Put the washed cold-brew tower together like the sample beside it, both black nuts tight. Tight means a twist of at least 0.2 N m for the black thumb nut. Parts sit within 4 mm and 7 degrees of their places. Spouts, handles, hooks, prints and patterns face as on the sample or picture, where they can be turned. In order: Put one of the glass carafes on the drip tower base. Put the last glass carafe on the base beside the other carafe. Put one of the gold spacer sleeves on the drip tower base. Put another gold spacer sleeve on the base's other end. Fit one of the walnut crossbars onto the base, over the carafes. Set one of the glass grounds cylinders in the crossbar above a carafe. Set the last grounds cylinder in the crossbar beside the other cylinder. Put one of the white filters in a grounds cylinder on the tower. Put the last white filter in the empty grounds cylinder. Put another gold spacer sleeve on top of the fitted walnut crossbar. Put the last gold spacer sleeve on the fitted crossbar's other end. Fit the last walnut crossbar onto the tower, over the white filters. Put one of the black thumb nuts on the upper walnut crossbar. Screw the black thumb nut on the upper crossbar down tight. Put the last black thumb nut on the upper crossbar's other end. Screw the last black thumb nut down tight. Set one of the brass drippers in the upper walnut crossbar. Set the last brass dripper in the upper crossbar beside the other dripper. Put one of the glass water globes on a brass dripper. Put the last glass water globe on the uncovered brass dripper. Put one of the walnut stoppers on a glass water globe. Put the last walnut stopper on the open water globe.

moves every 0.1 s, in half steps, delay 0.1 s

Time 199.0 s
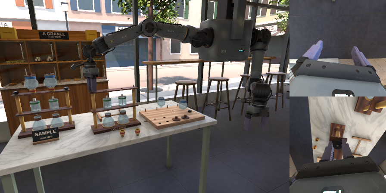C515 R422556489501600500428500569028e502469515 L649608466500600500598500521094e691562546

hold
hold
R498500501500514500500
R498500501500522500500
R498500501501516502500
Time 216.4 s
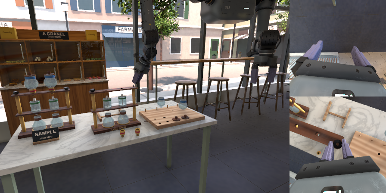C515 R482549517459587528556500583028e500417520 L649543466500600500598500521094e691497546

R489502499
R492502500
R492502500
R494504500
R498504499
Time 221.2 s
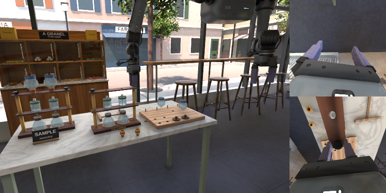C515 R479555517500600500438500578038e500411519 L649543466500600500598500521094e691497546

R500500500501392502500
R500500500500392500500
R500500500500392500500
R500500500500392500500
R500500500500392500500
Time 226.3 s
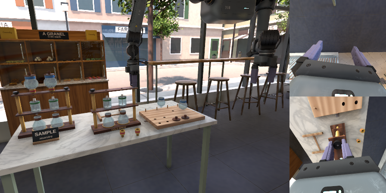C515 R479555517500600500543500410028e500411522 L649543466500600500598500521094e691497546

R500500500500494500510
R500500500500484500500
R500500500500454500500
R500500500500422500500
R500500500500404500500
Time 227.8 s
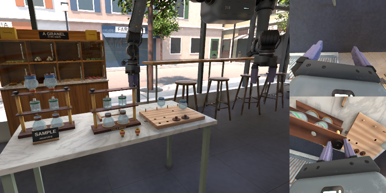C515 R479555517500600500535500594038e500412520 L649543466500600500598500521094e691497546

R500500500500394500500
R501500502500394500500
R500500500498394501500
R500500500500396500500
R500500500500396500500
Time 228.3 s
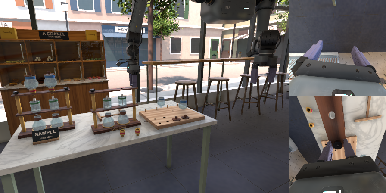C515 R479555517500600500440500580038e500412519 L649543466500600500598500521094e691497546

R500500500500394500500
R500500500500394500500
R500500500500396500500
R500500500500396500500
R500500500500394500500
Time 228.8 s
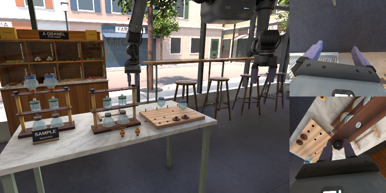C515 R479555517500600500400500503038e501412518 L649543466500600500598500521094e691497546

R500500500500394500500
R500500500500396500500
R500500500500396500500
R500500500500394500500
R500500500500396500479
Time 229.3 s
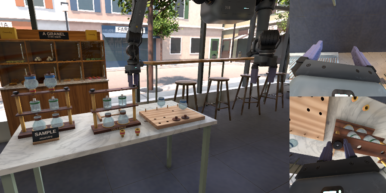C515 R479555517500600500453500412038e501412517 L649543466500600500598500521094e691497546

R500500500500404500500
R500500500500418500500
R500500500500450500500
hold
hold
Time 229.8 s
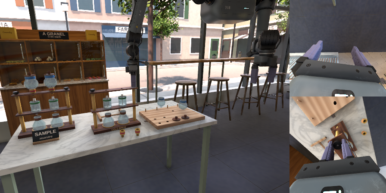C515 R479555517500600500510500401028e501412516 L649543466500600500598500521094e691497546

hold
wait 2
R500500500500534500500
R500500500500570500500
R500500500500592500500
R500500500500602500500
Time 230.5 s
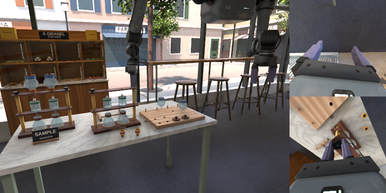C515 R479555517500600500475500403027e501412517 L649543466500600500598500521094e691497546

R500500500500606500500
R500500500500608500500
R500500500500608500500
R500500500500608500500
R500500500500608500500
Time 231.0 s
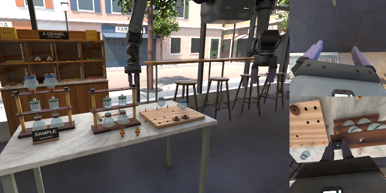C515 R479555517500600500405500470027e501412518 L649543466500600500598500521094e691497546

R500500500500608500500
R500500500498608501500
R500500500500608500500
R500500500500608500500
R500500500500608500500
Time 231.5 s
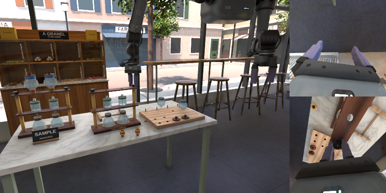C515 R479555517500600500419500558027e500412519 L649543466500600500598500521094e691497546

R500500500500608500500
R500500500500608500500
R500500500500606500500
R500500500500608500500
R500500500500608500500
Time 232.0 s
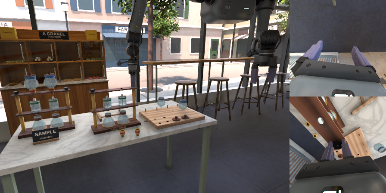C515 R479555517500600500518500598027e500412520 L649543466500600500598500521094e691497546

R500500500500608500500
R500500500500608500500
R500500500500608500500
R500500500500608500500
R500500500500608500500
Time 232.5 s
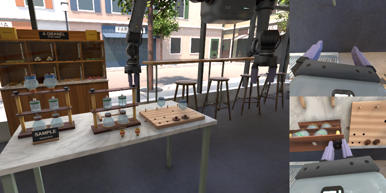C515 R479555517500600500593500536027e500412521 L649543466500600500598500521094e691497546

R500500500500608500500
R500500500500608500500
R500500500500608500500
R500500500500606500500
R500500500500594500500
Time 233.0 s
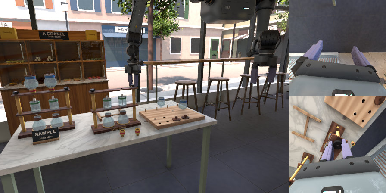C515 R479555517500600500579500439027e500412522 L649543466500600500598500521094e691497546

R500500500500576500500
R500500500500544500500
hold
R500500500500502500500
hold
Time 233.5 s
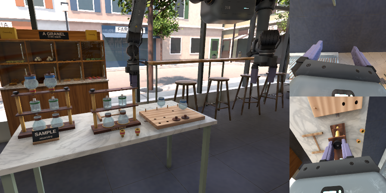C515 R479555517500600500543500410027e499412522 L649543466500600500598500521094e691497546

R500500500500500500511
R500500500500496500500
R500500500500486500500
R500500500500454500500
R500500500500422500500
R499500498500406500500
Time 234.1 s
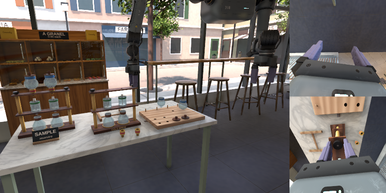C515 R479555517500600500564500423038e500412522 L649543466500600500598500521094e691497546

R500500500501398502500
R500500500500396500500
R500500500500396500500
R500500500500396500500
R500500500500396500500
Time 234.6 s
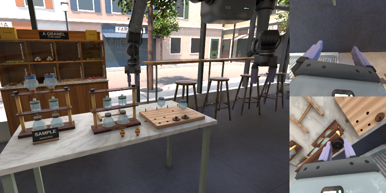C515 R479555517500600500600500510038e500412521 L649543466500600500598500521094e691497546

R498498501500398500500
R500498500500398500500
R500500500500396500500
R500502500500396500500
R500500500500396500500
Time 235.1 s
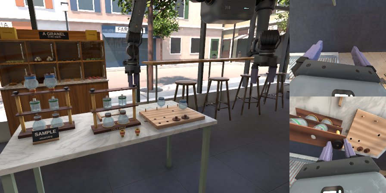C515 R479555517500600500547500588038e500412520 L649543466500600500598500521094e691497546

R500500500500396500500
R499500498500396500500
R500500500500398500500
R500500500500398500500
R500500500500396500500
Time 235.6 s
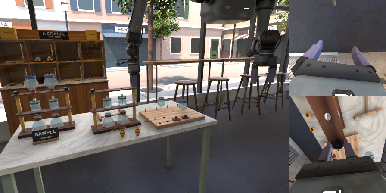C515 R479555517500600500453500588038e500412520 L649543466500600500598500521094e691497546

R500500500498396501500
R501500502500396500500
R500500500500396500500
R499500498500396500500
R500500500500398500500
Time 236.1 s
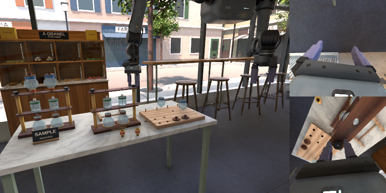C515 R479555517500600500400500508038e500412519 L649543466500600500598500521094e691497546

R500500500500398500500
R500500500500396500500
R500500500500396500500
R500500500500396500500
R500500500500398500478
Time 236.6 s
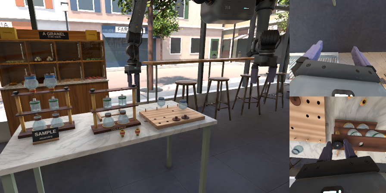C515 R479555517500600500438500422038e501412517 L649543466500600500598500521094e691497546

R500500500500406500500
R500500500500420500500
R500500500500452500500
hold
R500500500500498500500
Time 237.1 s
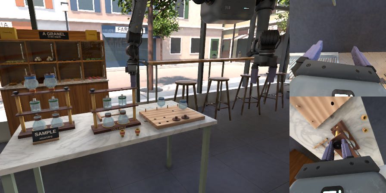C515 R479555517500600500501500400027e501412517 L649543466500600500598500521094e691497546

hold
hold
hold
R500500500500532500500
R500500500500568500500
R500500500500590500500
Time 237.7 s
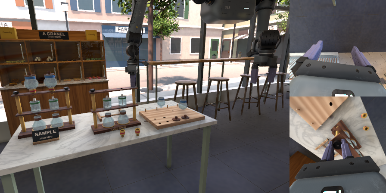C515 R479555517500600500476500403026e501412517 L649543466500600500598500521094e691497546

R500500500500598500500
R500500500500604500500
R500500500500604500500
R500500500500604500500
R500500500500604500500
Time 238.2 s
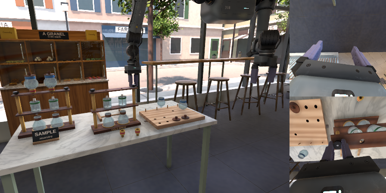C515 R479555517500600500406500465026e501412518 L649543466500600500598500521094e691497546

R500500500500606500500
R500500500500606500500
R500500500499604498500
R500500500499604498500
R500500500500604500500
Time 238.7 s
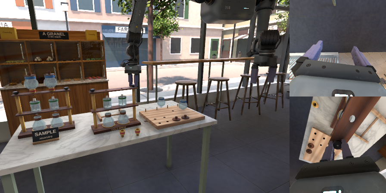C515 R479555517500600500420500560026e500412519 L649543466500600500598500521094e691497546

R499500498500604500500
R500500500500604500500
R500500500500606500500
R500500500500606500500
R500500500500604500500
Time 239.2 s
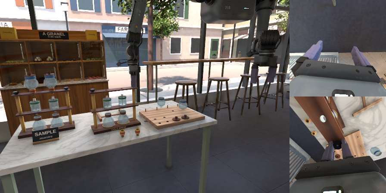C515 R479555517500600500507500600026e500412520 L649543466500600500598500521094e691497546

R500500500500604500500
R500500500500604500500
R500500500500606500500
R500500500500606500500
R500500500500604500500
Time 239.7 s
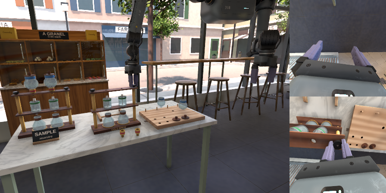C515 R479555517500600500587500549026e500412521 L649543466500600500598500521094e691497546

R500500500500604500500
R500500500500604500500
R500500500500604500500
R500500500500606500500
R500500500500604500500
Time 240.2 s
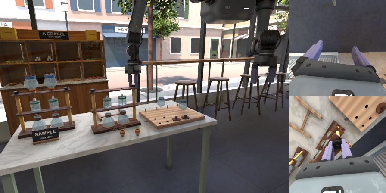C515 R479555517500600500588500453026e500412522 L649543466500600500598500521094e691497546

R500500500500590500500
R500500500498574501500
R500500500498544501500
hold
R500500500500502500500
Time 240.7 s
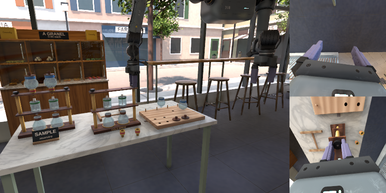C515 R479555517500600500551500414026e499412522 L649543466500600500598500521094e691497546

hold
hold
R500500500500508500500
R500500500500518500500
hold
R500500500500504500500
